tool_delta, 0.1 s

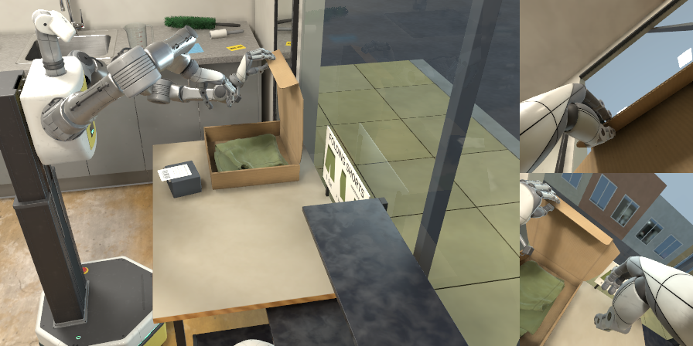R -139 756 1515, 17 98 3, 97 -17 16, 45, tips 14 20 134, 25 82 135, 6 82 135, -11 82 131. L 44 743 1857, 98 -12 18, 12 99 2, 2, tips 17 -42 134, 25 -60 136, 6 -60 137, -11 -59 131. Base. Camera 1139, 0 57 82, 100 0 0

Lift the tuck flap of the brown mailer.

R500500500500500500499t500500500i500500500m500500500r500500500 L500499501496500500501t500500499i500501499m500501499r500499499 B500500500
